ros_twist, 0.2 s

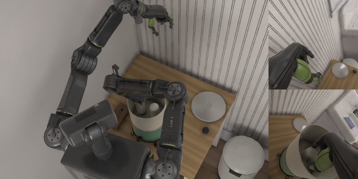R 406 40 308, 0 -1 -100, 42 -91 1, 23, tips 15 20 124, 15 72 126, 7 45 62, -10 43 56, -22 42 51. L 581 -33 649, -5 -27 -96, -68 71 -17, 33, tips 15 -14 124, 15 -80 126, 6 -43 74, -10 -40 66, -21 -39 60. Base. Camera -293 -366 1771, 44 26 -86, 36 -93 -10

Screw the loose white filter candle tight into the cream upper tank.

right_twist: {linear: {x: 0.007, y: 0.000, z: 0.006}, angular: {x: 0.01, y: 0.00, z: 0.22}}
right_gripper: {position: 0.010}
right_thumb: {thumb_x: -0.008, thumb_y: -0.085, thumb_z: 0.019}
right_index: {index_x: -0.011, index_y: 0.092, index_z: 0.024}
right_middle: {middle_x: 0.000, middle_y: 0.000, middle_z: 0.000}
right_ring: {ring_x: 0.000, ring_y: 0.000, ring_z: 0.000}
right_little: {little_x: 0.000, little_y: 0.000, little_z: 0.000}
left_twist: {linear: {x: -0.001, y: -0.002, z: 0.001}, angular: {x: 0.00, y: 0.00, z: 0.00}}
left_gripper: {position: 0.033}
left_thumb: {thumb_x: 0.000, thumb_y: 0.000, thumb_z: 0.000}
left_index: {index_x: 0.000, index_y: 0.000, index_z: 0.000}
left_middle: {middle_x: 0.000, middle_y: 0.000, middle_z: 0.000}
left_ring: {ring_x: 0.000, ring_y: 0.000, ring_z: 0.000}
left_little: {little_x: 0.000, little_y: 0.000, little_z: 0.000}
cmd_vel: {linear: {x: 0.000, y: 0.000}, angular: {z: 0.00}}
